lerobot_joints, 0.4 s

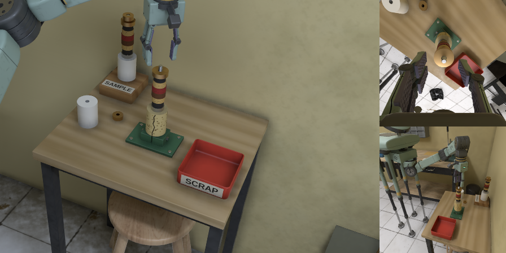R joints -33 113 73 71 72 112 78, 772 -62 282, 0 0 -100, 83 -55 0, 53. Torso joints 560. Camera -56 -686 920, 66 41 -64, 59 -80 10
{"j1.pos": -33.0, "j2.pos": 113.5, "j3.pos": 73.3, "j4.pos": 71.4, "j5.pos": 71.5, "j6.pos": 112.2, "j7.pos": 77.9, "grip.pos": 44, "t1.pos": 560.4}

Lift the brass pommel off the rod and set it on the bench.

{"j1.pos": -34.3, "j2.pos": 110.7, "j3.pos": 74.3, "j4.pos": 76.0, "j5.pos": 72.7, "j6.pos": 109.5, "j7.pos": 77.3, "grip.pos": 44, "t1.pos": 560.5}
